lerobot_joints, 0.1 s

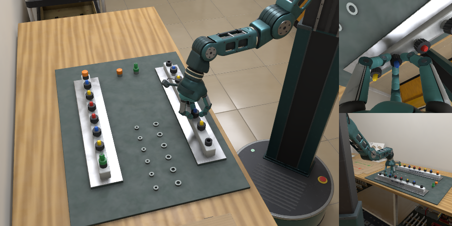R joints 31 34 57 9 -62 163, 519 -260 940, -17 5 -98, -94 28 17, 26, tips 0 -20 153, 19 11 153, -19 11 153. Torso joints 840. Base. Camera 1406 199 1804, -64 -40 -66, -54 84 0
{"j1.pos": 31.5, "j2.pos": 33.8, "j3.pos": 57.0, "j4.pos": 8.5, "j5.pos": -62.0, "j6.pos": 162.9, "grip.pos": 18, "thumb_x.pos": 0.0, "thumb_y.pos": -20.3, "thumb_z.pos": 152.8, "index_x.pos": 19.1, "index_y.pos": 11.0, "index_z.pos": 153.1, "middle_x.pos": -18.8, "middle_y.pos": 10.9, "middle_z.pos": 153.4, "t1.pos": 839.9, "forward.pos": 0.0, "left.pos": 0.0, "turn_left.pos": 0.0}

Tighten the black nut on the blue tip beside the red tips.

{"j1.pos": 32.0, "j2.pos": 33.9, "j3.pos": 57.0, "j4.pos": 13.7, "j5.pos": -64.1, "j6.pos": 151.9, "grip.pos": 20, "thumb_x.pos": 0.0, "thumb_y.pos": -21.8, "thumb_z.pos": 152.6, "index_x.pos": 19.2, "index_y.pos": 11.5, "index_z.pos": 152.7, "middle_x.pos": -20.8, "middle_y.pos": 11.9, "middle_z.pos": 152.4, "t1.pos": 839.9, "forward.pos": 0.1, "left.pos": 0.0, "turn_left.pos": 0.0}
